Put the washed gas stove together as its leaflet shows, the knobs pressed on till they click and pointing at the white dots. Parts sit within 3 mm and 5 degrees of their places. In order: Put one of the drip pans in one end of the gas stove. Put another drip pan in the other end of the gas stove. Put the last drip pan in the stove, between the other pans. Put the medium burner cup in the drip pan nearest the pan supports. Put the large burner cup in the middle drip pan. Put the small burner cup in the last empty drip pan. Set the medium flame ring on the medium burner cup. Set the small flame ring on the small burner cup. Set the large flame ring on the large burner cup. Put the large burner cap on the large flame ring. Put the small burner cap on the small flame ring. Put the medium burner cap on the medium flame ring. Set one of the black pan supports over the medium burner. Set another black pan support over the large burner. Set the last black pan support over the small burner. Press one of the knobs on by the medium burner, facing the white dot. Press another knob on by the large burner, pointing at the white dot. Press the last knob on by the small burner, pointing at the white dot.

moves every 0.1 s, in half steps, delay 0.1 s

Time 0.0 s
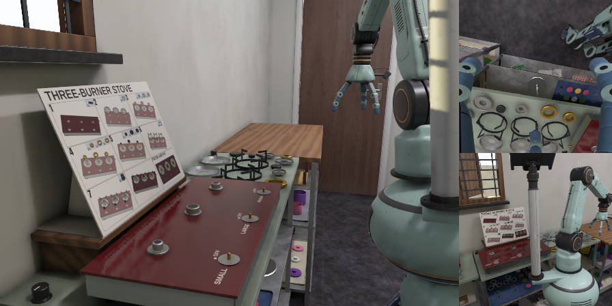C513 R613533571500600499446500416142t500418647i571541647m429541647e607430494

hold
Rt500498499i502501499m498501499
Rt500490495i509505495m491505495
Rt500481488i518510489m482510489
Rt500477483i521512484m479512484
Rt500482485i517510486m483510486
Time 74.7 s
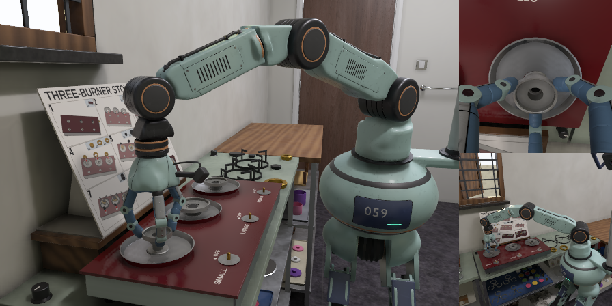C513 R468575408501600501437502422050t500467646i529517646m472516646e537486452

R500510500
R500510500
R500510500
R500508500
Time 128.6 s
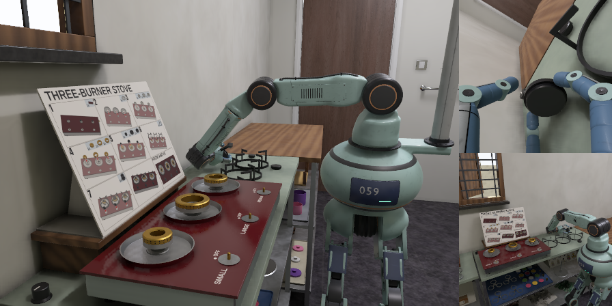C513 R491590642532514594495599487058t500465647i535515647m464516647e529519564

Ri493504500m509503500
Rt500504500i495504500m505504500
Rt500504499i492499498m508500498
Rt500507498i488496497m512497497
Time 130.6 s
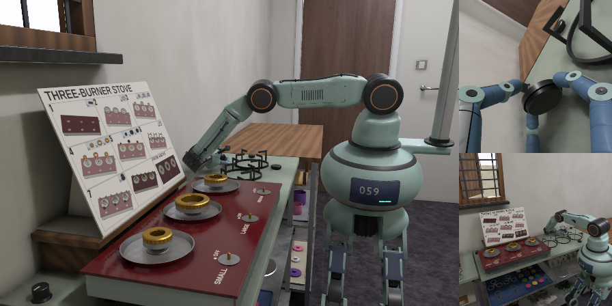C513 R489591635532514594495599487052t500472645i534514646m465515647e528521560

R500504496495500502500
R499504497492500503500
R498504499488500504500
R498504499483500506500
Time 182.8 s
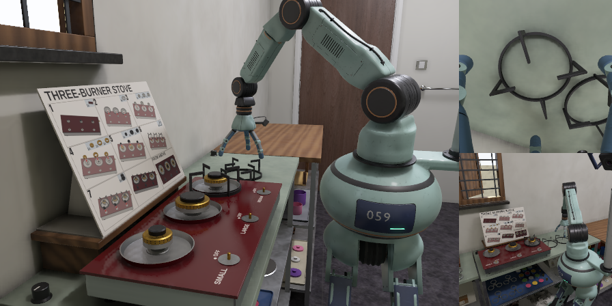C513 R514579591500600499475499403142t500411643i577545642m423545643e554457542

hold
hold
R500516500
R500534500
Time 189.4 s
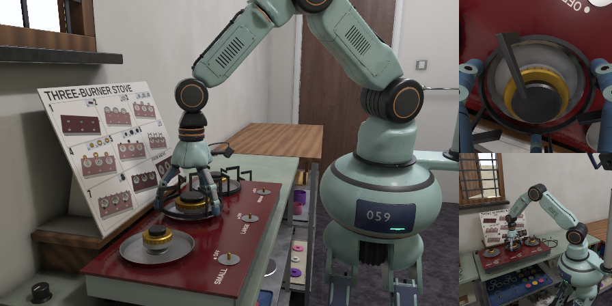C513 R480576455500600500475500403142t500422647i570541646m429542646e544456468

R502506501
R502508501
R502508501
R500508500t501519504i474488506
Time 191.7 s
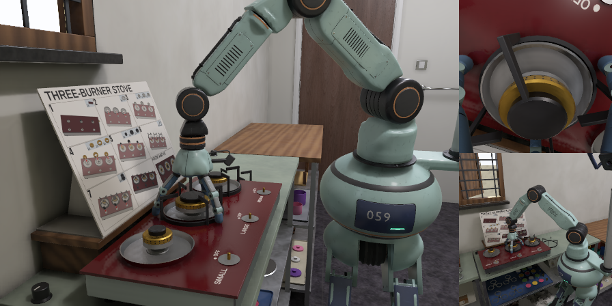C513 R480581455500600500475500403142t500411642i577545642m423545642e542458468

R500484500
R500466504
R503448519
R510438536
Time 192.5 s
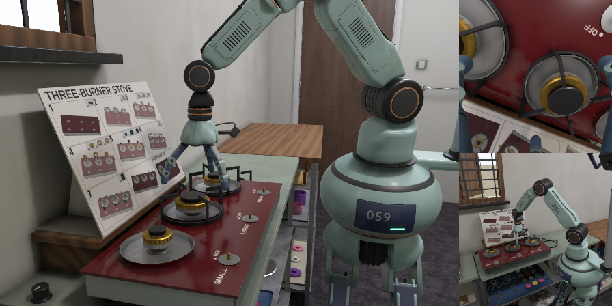C513 R484565471499600500475499403142t500411642i577545642m423545642e550448475

R524496602
R525498600
R525500600
R526500603
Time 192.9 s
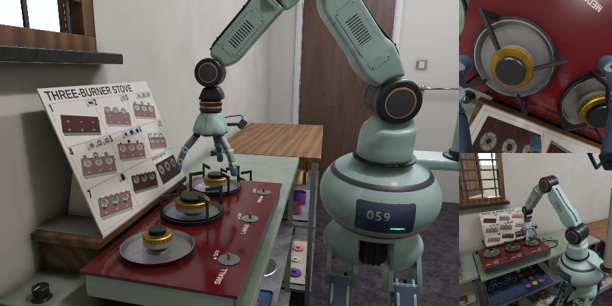C513 R490564496500600499475499403142t500411642i577545642m423545642e553442488

R526500603
R527500601
R526500603
R526502603
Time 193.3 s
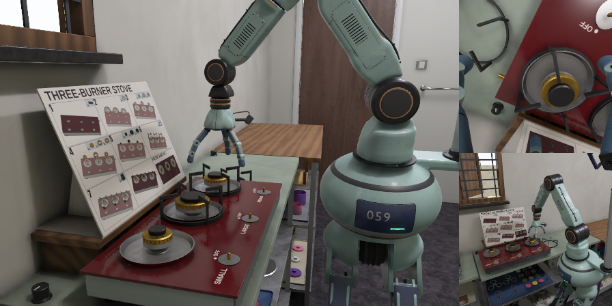C513 R495564518500600499475499403142t500411642i577545642m423545642e555441498

R526506603
R525510600
R524522598
R523536589
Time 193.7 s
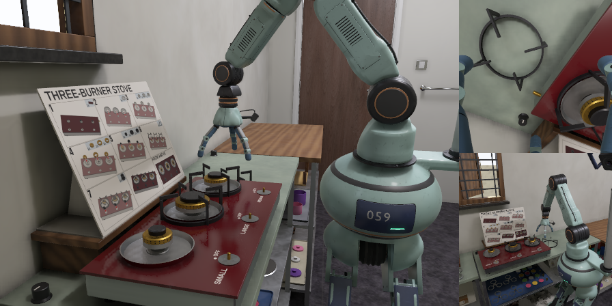C513 R500566538500600499475499403142t500411642i577545642m423545642e555442506

R516548562
R509554538
R504546517
R500530504
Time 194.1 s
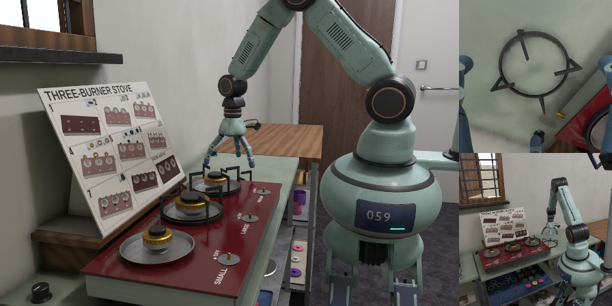C513 R503577550500600499475499403142t500411642i577545642m423545642e550447516

R500516500
hold
hold
hold
R500514500
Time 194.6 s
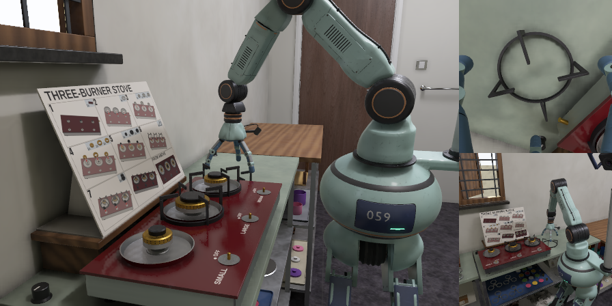C513 R503579550500600500475500403142t500411642i577545642m423545642e548449518

R500532500
R500550500
R498560499
R498560499
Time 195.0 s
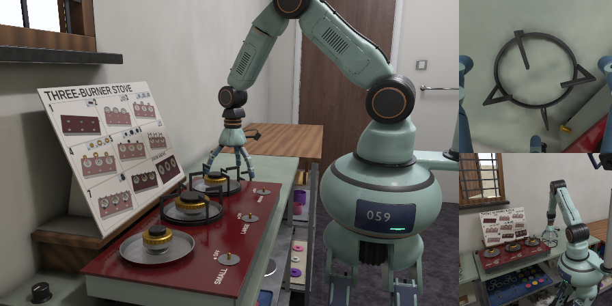C513 R503586550500600500475500403142t500411642i577545642m423545642e545453519

R500552500t500504502i498498502m503498502
R500536500
R500522500t500503502
R500512500t500502502i497498502m502498502
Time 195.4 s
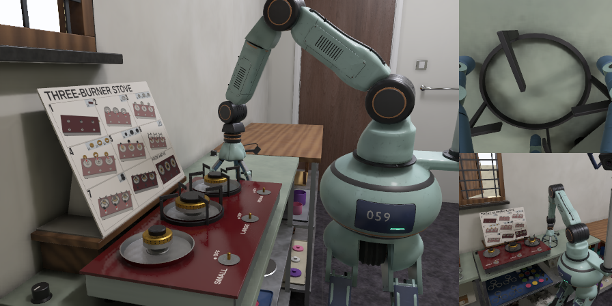C513 R503597550500600500475500403142t500414644i575543644m426543644e539461522

Rt500502502i497498503m502499502
Rt500503502i497498502m502499502
Rt500505502i496498502m504498502
Rt500505501i493496501m505497501
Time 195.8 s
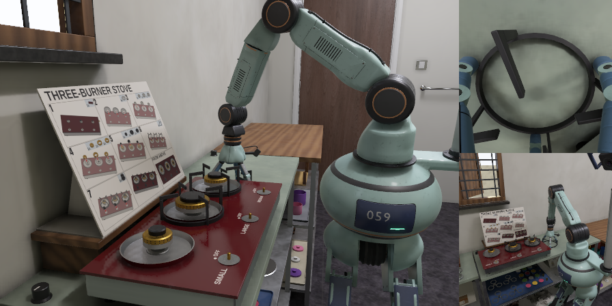C513 R503598550500600500475500403142t500416646i574542645m427542646e539461522

Rt500505501i495497501m505497501
Rt500501500i499500500m501499500
Rt500508503i491495504m510494504
R500498500t500515505i480489507m520488507
R500484500t500521505i473485507m527484507
R500464500t500520505
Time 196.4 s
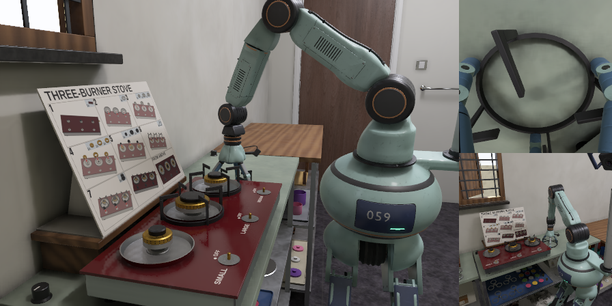C513 R503598550500600500475500403142t500419647i570540647m430540647e539460522

R500432500i475486506
R501404498
R500392494
R496394483
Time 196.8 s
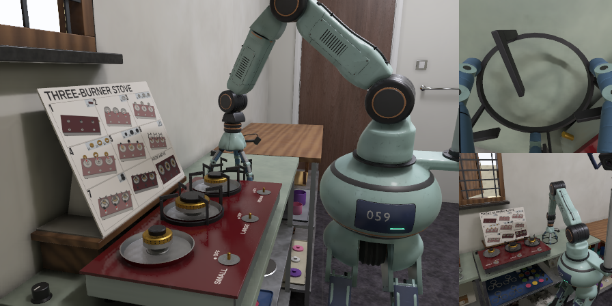C513 R503582550499600500475500403142t500419647i570540647m430540647e549449517

R488408459
R482424431
R477450411
R473470399
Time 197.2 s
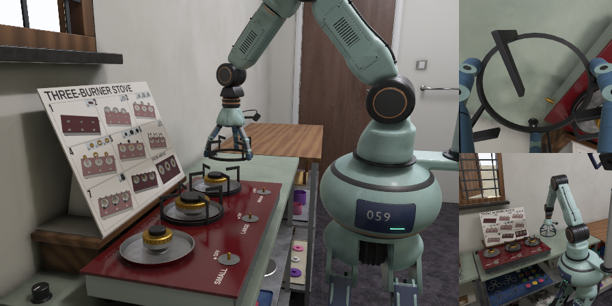C513 R500563539500600500475500403142t500419647i570540647m430540647e556441506

R471486394
R471492392
R473496395
R471498392
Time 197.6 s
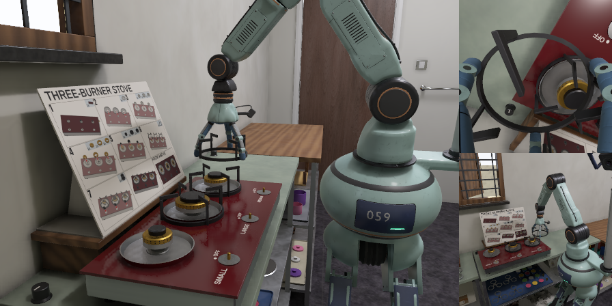C513 R495561516500600501475501403142t500419647i570540647m430540647e557440494

R471500392
R471500392
R473498395
R471498392
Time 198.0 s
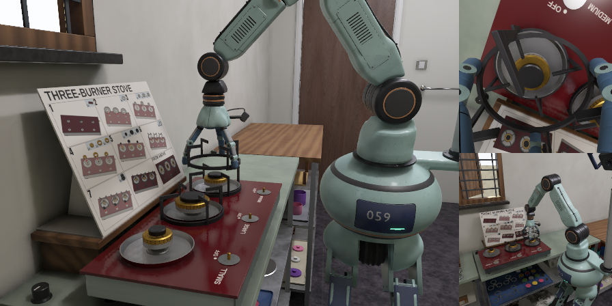C513 R489560492500600501475501403142t500419647i570540647m430540647e555442484

R471498392
R473498393
R473498395
R473500395
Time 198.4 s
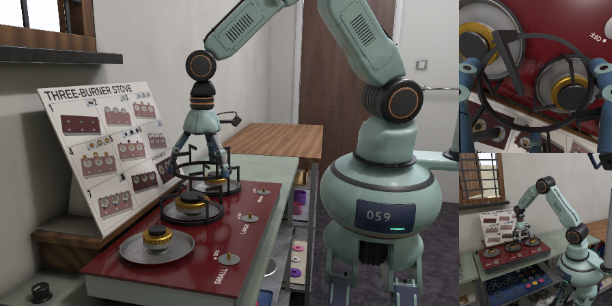C513 R483560471500600501475501403142t500419647i570540647m430540647e553445477

R471498394
R471498392
R471498392
R473500395
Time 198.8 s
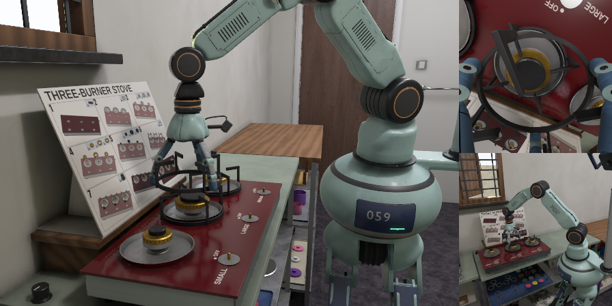C513 R477560445500600501475501403142t500419647i570540647m430540647e548454465

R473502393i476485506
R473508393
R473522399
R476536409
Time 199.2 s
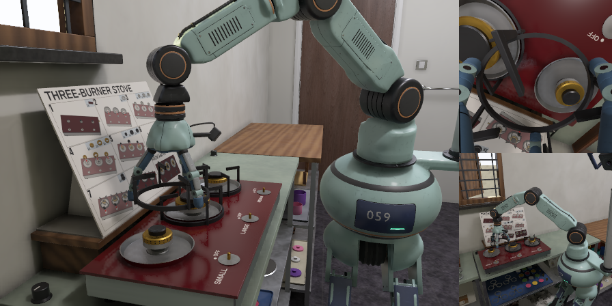C513 R472561424500600501475501403142t500419647i570540647m430540647e544462457

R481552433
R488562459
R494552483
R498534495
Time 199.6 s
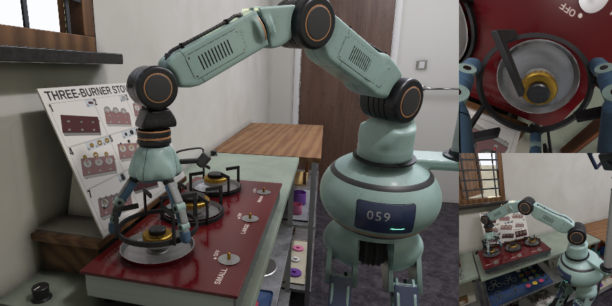C513 R468572409500600501475501403142t500419647i570540647m430540647e538477449

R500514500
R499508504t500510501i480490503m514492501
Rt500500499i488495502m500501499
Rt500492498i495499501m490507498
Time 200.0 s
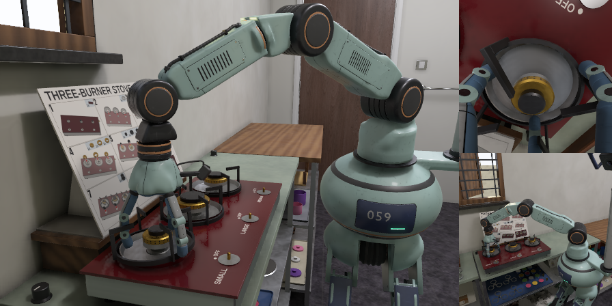C513 R468576408500600499475499403106t500439651i561534650m454525652e538479448

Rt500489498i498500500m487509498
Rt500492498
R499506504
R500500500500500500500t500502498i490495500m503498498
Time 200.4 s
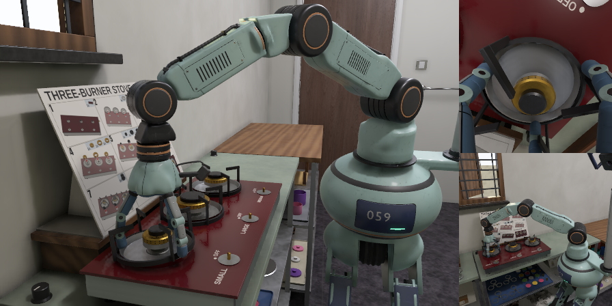C513 R468576408500600499475500403122t500432650i564536649m443533650e537480448

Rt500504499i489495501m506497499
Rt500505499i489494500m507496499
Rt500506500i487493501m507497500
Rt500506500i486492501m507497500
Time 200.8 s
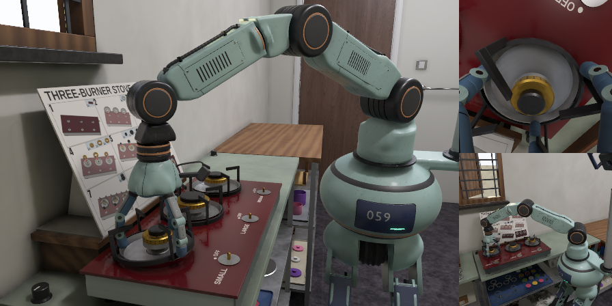C513 R468576407501600499475499403113t500436648i561534648m447529649e537480448

Rt500504500i487493501
Rt500492500i497499501m495504500
Rt500480498i511507498m479513497
Rt500472495i520512495m472517494
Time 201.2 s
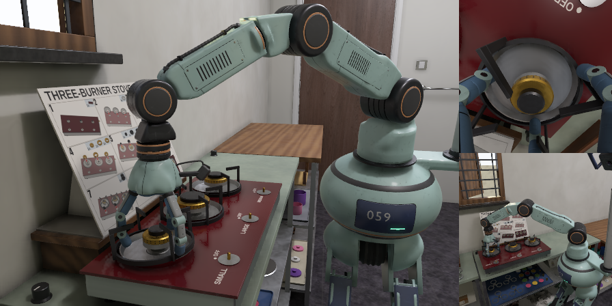C513 R468575407501600499475499403111t500436648i558533648m449529649e537480448

Rt500481496i520511494
Rt500489496i511507495
Rt500495498i503502499m496502498
hold
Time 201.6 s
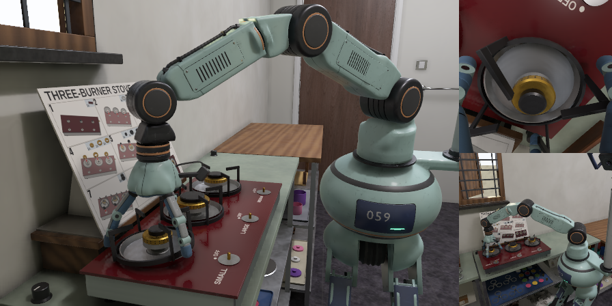C513 R468576408500600499475499403142t500413644i577545643m424544644e537480448

Rt500499499
Rt500501500
hold
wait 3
R496502505498494495500
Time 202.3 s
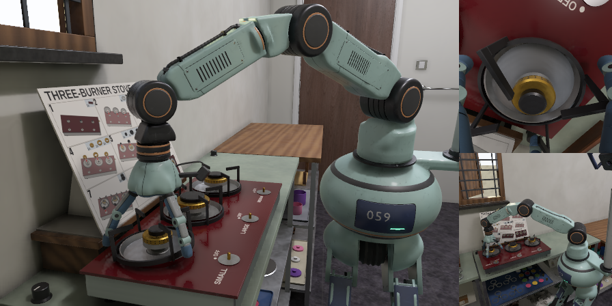C513 R468576408500600499475499403142t500411643i577545643m423544643e537480448

R493506508495490490500
R491510507496488488500
R491512505497490490500
R495514502498494495500
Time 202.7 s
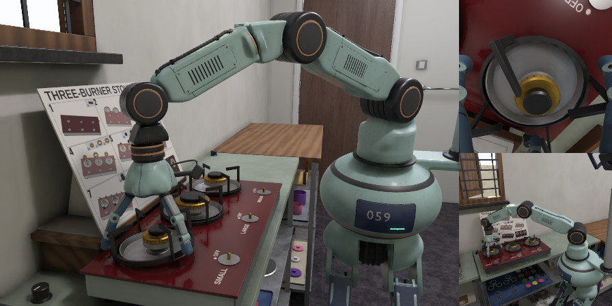C513 R466577409508600497482499402142t500411643i577545643m423544643e534486449

R497512501
R500506500
hold
hold
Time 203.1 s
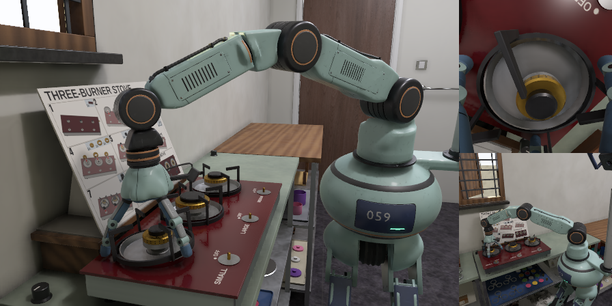C513 R466579409509600497484498401142t500411643i577545643m423544643e533487449

Rt500506503i493496503m506497503
hold
Rm505497503
Ri501501500m503498502
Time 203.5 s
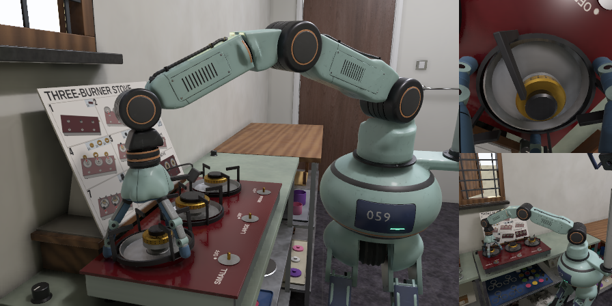C513 R466579409509600497484498401142t500416646i572542645m428542645e533487449

Rt500502501i502501499m503498501
Rt500502501i502501499m499501500
Rt500504500
Rt500505500
Rt500503501i496498502m505497502
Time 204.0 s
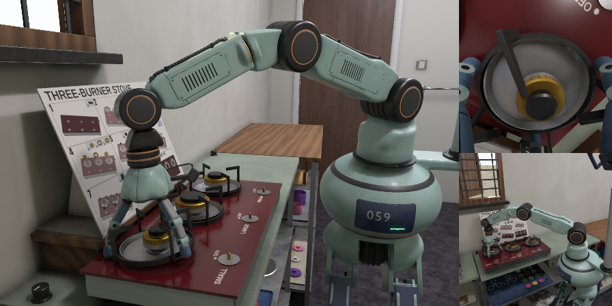C513 R466579409509600497484498401142t500419646i574543644m427542646e533487449

Rt500509504i486492505m516491505
R500500500t500517505i476486507m525485506
Rt500519505i475485507m525486506
Ri475486507
hold
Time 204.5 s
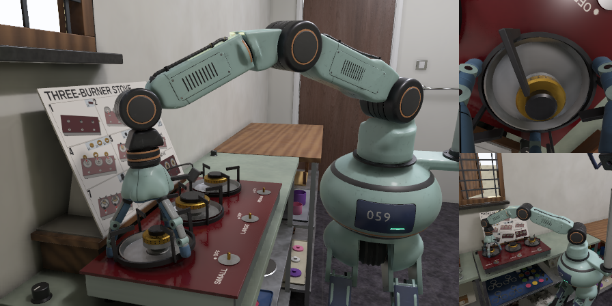C513 R466579409509600497484498401142t500422648i573541645m431540647e533487449

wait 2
R500498500502502501500
R502494501501504503500
R503490499502508505500
R504486500503510510500
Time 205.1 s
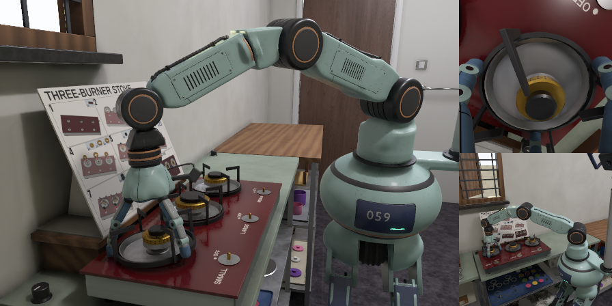C513 R466579409507600497481499402142t500422648i573541645m431540647e533486449

R507490498503510510500
R504492500502510507500
R503494499
R501496498501502503500
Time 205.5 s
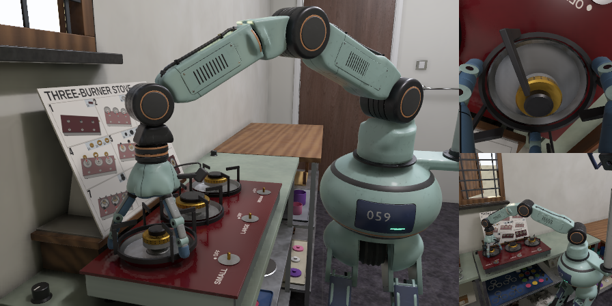C513 R467577409501600499474499403142t500422648i573541645m431539647e537480449

hold
Ri475485507m524486506
hold
R499500502
hold
R500504500
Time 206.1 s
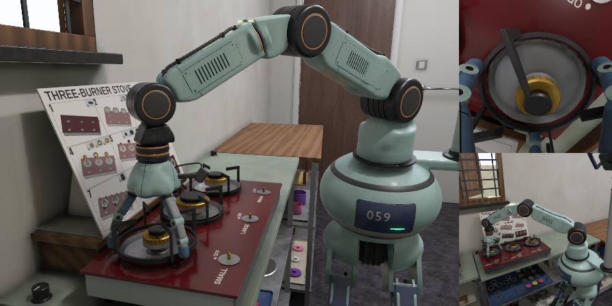C513 R467577409500600499474499403142t500421648i572541645m431539647e537480449

R500508500
R500508500
R500508500
R502508501
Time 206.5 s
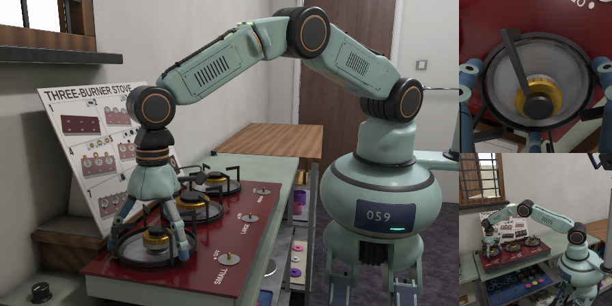C513 R467579409500600499474499403142t500421648i572541645m431539647e536481448

R500508500
R500506500
R500504500t501513503i482488506m518490505
R500502500t500504501i494496502m506497502
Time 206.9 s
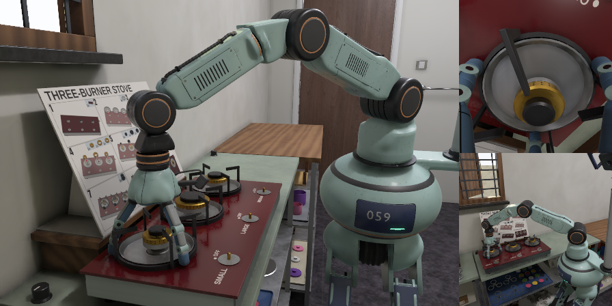C513 R467580409500600499474499403142t500421648i572541645m431539647e536482448

Rt500499500i501501500m499501500
Rt500497499i503502499m497502499
Rt500495498i504503498m496502498
Rt500492496i504503497m494504496
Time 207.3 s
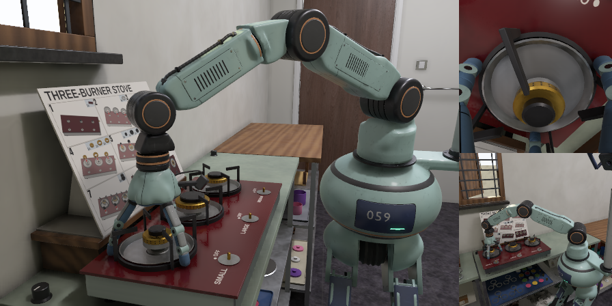C513 R467581409500600499474499403142t500419647i575543644m428541647e536482448

Rt500491495i502502498
Rt500495497
hold
hold
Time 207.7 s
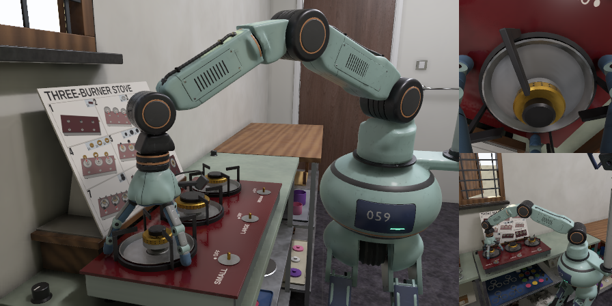C513 R467581409500600499474499403142t500410642i578545642m423544643e536482448

Rt500501500
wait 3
R500484500
R502464501
R502438501
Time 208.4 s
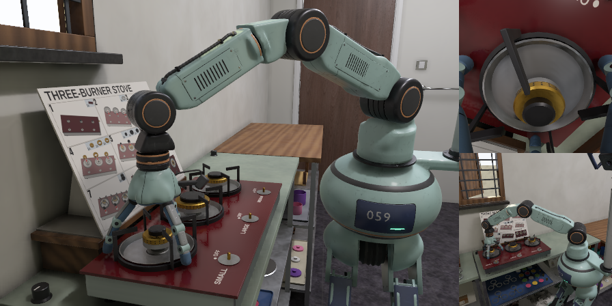C513 R467578409500600499474499403142t500411642i578545642m423544643e537480449

R501422503t500505504i495497504m506497504
R502428516t500511504i489494504m511494504
R506446535i489494504m512494504
R514468563t500509501i490494501m510494501
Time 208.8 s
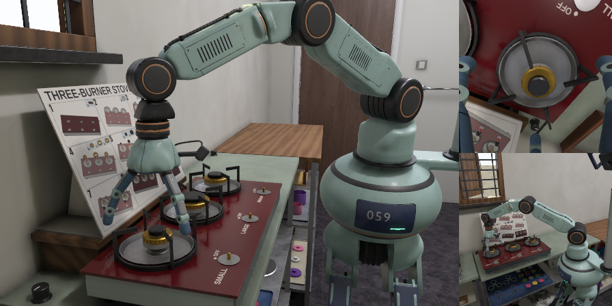C513 R467565411500600499474499403142t500416645i574542645m427542645e540473451

R519486589t500503500i489494500m510494500
R522494603t500502500i490494500m509494500
R523498606t500505500i489494500m510494500
R525500606500500500500t500510500i489494500m510494500
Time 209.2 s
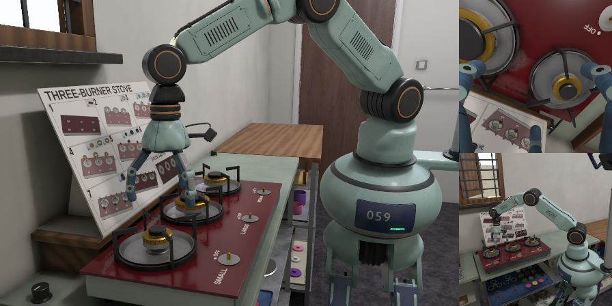C513 R471560428500600498474499403126t500424646i559534646m441534647e544461459

R526500609t500510500i489494500m510495500
R527500607t500510500i489494500m510494500
R527500605t500509500i489494500m510494500
R527500605500500500500t500509500i490494500m510494500
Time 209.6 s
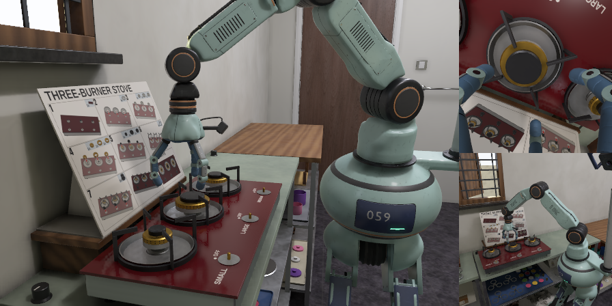C513 R476560452500600498474498403100t500436647i547527646m452528647e548451470

R527500607t500509500i490494500m510494500
R525500606t500509500i490494500m510494500
R525500606t500510500i490494500m511494500
R525498606500500500500t500510500i490494500m511494500
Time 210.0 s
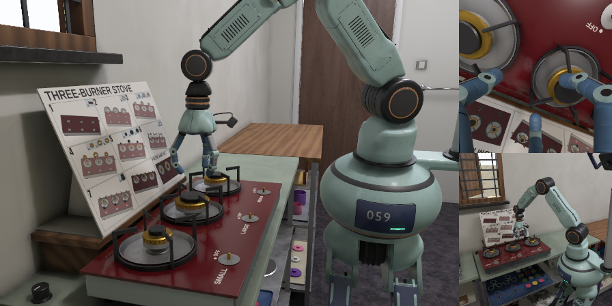C513 R482560475499600497474497403074t500447647i535520647m464521647e552445480

R524500608t500512500i496497500m505497500
R522500608t500512500i496497500m505497500
R519502606t500512500i497498500
R509504609500500500500t500506500i499500500
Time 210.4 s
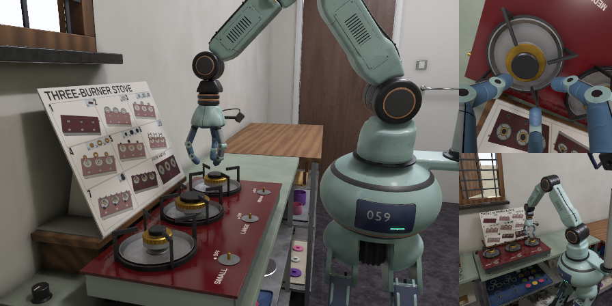C513 R487560498499600496474496404052t500461647i527515647m473516647e554442490

R495508606t500504499i492496498m508495498
R470514598t500505500i499500500m501500500
R447520587t500506498i493496497m507496497
R424524567t500503501i503501501m497502501
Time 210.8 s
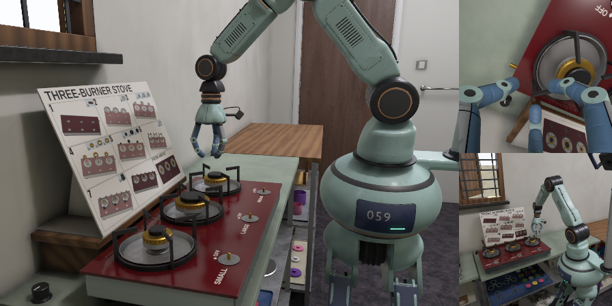C513 R484562523499600495474495404038t500470646i522513646m478513646e547448504

R411528547
R403534533501500503500t500500501i504502502
R401538521m498501500
R410544510499500502500
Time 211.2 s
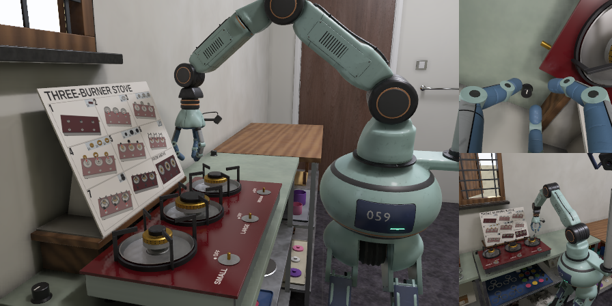C513 R464569533499600495474495404040t500472647i524514647m476514647e533464511

R425552500
R451560489
R472566483
R488554487
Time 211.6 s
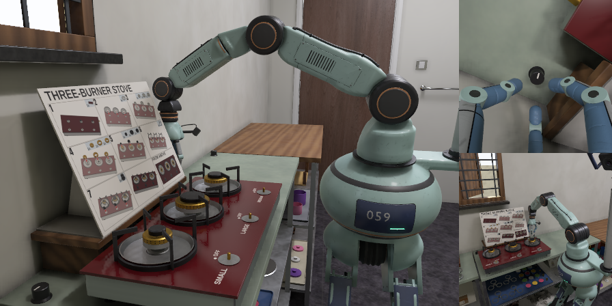C513 R451581533500600495474495403040t500472647i524514647m476514646e524480512

R496534494
R499518497
hold
hold
